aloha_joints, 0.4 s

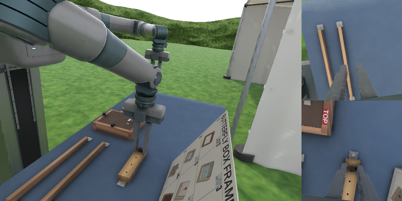R joints 93 22 -117 97 -90 64 -16, 599 -93 37, 0 0 -100, 100 0 0, 25. L joints 81 69 -84 122 86 -90 -38, 487 383 149, 0 0 -100, 100 0 0, 23. Torso joints 656. Base. Camera 769 -613 434, -26 89 -37, 94 32 10
[1.421, 1.207, -1.468, 2.121, 1.506, -1.565, -0.663, 0.18, 1.624, 0.391, -2.038, 1.685, -1.575, 1.120, -0.287, 0.19, 0.656, 0.000, 0.000, 0.000]

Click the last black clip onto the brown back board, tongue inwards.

[1.421, 1.207, -1.468, 2.121, 1.506, -1.565, -0.663, 0.18, 1.621, 0.389, -2.038, 1.682, -1.576, 1.119, -0.287, 0.00, 0.656, 0.000, 0.000, 0.000]
